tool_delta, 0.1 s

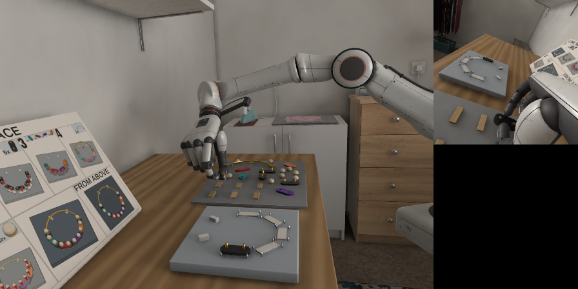R -13 283 831, 16 96 -23, -40 -15 -90, 7, tips 25 45 155, 25 84 157, 9 63 90, -14 59 80, -31 59 73. Base. Camera 334, -1 22 98, 100 6 0

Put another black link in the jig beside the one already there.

R538546496508502485493t501508497i501493497m500501499r500501499l500501499 B500500500
